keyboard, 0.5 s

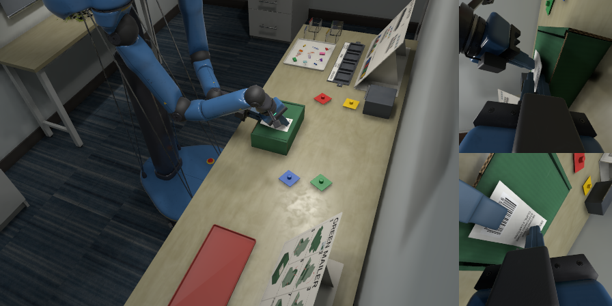R 135 1013 1095, 52 82 25, 74 -57 35, 0. L 57 1012 1131, 89 21 -40, -19 98 8, 10. Base. Camera 1923, -6 73 68, 100 8 0

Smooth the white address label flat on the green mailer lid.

R> f3 L> r2 z2
